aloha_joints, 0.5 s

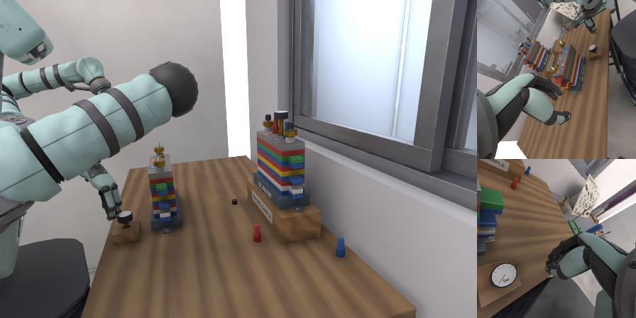R joints 126 22 -81 127 -111 134 -23, 278 -33 903, 1 0 -100, 22 -98 0, 9, tips 13 28 104, 20 49 105, 6 49 105. L joints 99 127 -64 122 -63 84 117, 371 340 1042, 0 0 -100, -50 87 0, 34, tips 13 -16 104, 20 -62 105, 5 -63 105. Torso joints 136. Base. Camera 222 -668 1180, 50 82 -28, 84 -53 -5
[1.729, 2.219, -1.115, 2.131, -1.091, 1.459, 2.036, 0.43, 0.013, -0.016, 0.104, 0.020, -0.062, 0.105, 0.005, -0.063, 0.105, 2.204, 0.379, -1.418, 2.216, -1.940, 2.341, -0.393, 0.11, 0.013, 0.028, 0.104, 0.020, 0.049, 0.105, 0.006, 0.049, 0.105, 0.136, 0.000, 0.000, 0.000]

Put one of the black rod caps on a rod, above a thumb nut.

[1.729, 2.219, -1.117, 2.131, -1.091, 1.458, 2.035, 0.43, 0.013, -0.016, 0.104, 0.020, -0.063, 0.105, 0.005, -0.063, 0.105, 2.512, 0.466, -1.553, 1.821, -1.909, 2.428, -0.979, 0.00, 0.014, 0.036, 0.101, 0.019, 0.044, 0.103, 0.005, 0.043, 0.103, 0.136, 0.000, 0.000, 0.000]
